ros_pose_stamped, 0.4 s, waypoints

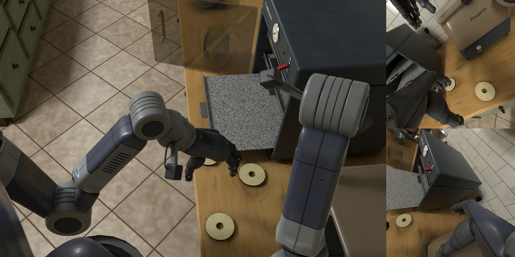R 526 -274 281, 0 0 -100, 100 0 0, 96, tips 15 -12 123, 21 106 124, 4 106 125, -13 107 122, -28 104 102. L 424 -105 122, 1 0 -100, -77 64 -1, 83, tips 15 2 125, 21 -95 125, 4 -96 125, -12 -97 122, -28 -97 106. Camera 83 -352 807, 47 41 -78, 65 -76 -1
right_pose: {position: {x: 0.5258, y: -0.2737, z: 0.2808}, orientation: {x: -0.707, y: -0.707, z: 0.000, w: 0.002}}
right_gripper: {position: 0.0960}
right_thumb: {thumb_x: 0.0149, thumb_y: -0.0120, thumb_z: 0.1231}
right_index: {index_x: 0.0211, index_y: 0.1056, index_z: 0.1242}
right_middle: {middle_x: 0.0039, middle_y: 0.1063, middle_z: 0.1253}
right_ring: {ring_x: -0.0126, ring_y: 0.1067, ring_z: 0.1216}
right_little: {little_x: -0.0281, little_y: 0.1044, little_z: 0.1022}
left_pose: {position: {x: 0.4240, y: -0.1051, z: 0.1220}, orientation: {x: -0.424, y: 0.906, z: -0.003, w: 0.004}}
left_gripper: {position: 0.0830}
left_thumb: {thumb_x: 0.0150, thumb_y: 0.0024, thumb_z: 0.1245}
left_index: {index_x: 0.0210, index_y: -0.0954, index_z: 0.1253}
left_middle: {middle_x: 0.0041, middle_y: -0.0957, middle_z: 0.1253}
left_ring: {ring_x: -0.0125, ring_y: -0.0968, ring_z: 0.1216}
left_little: {little_x: -0.0282, little_y: -0.0966, little_z: 0.1063}

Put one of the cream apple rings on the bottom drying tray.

right_pose: {position: {x: 0.5256, y: -0.2739, z: 0.2807}, orientation: {x: -0.707, y: -0.707, z: 0.000, w: 0.001}}
left_pose: {position: {x: 0.3804, y: -0.1715, z: 0.0344}, orientation: {x: -0.304, y: 0.953, z: -0.005, w: 0.003}}
left_thumb: {thumb_x: 0.0151, thumb_y: 0.0019, thumb_z: 0.1248}
left_index: {index_x: 0.0210, index_y: -0.0956, index_z: 0.1253}
left_middle: {middle_x: 0.0041, middle_y: -0.0950, middle_z: 0.1253}
left_ring: {ring_x: -0.0125, ring_y: -0.0966, ring_z: 0.1217}
